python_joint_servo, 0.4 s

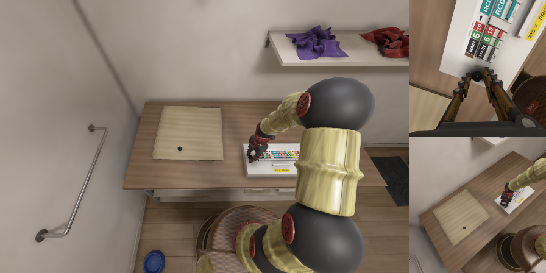R joints 6 9 42 104 0 25 -125, 478 -44 905, 0 0 -100, -87 -49 1, 34. Torso joints 281. Base. Camera 47 197 1759, 54 4 -84, 8 -100 0
arm.servo_j([0.099, 0.157, 0.731, 1.819, -0.006, 0.436, -2.176])
arm.gripper.move(0.034)
torso.move(0.281)
base.move(0.000, 0.000, 0.000)

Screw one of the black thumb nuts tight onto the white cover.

arm.servo_j([0.103, 0.155, 0.733, 1.821, 0.007, 0.429, -2.861])
